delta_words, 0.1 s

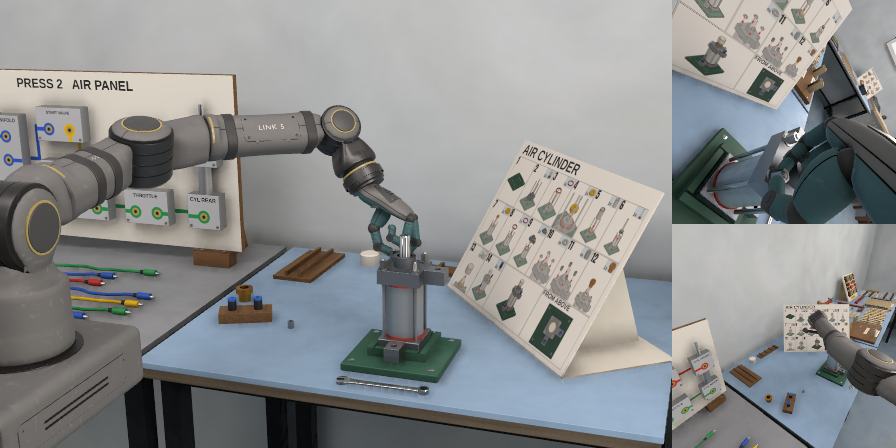R 77 466 1435, -8 98 -16, 88 0 -48, 0, tips 16 30 91, 15 47 93, 5 37 53. Base. Camera 1414, -1 27 96, 100 2 0

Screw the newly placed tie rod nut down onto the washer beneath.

R down 1 near 1 ccw 14 close 1t500499500i500501500m500500500 B500500500
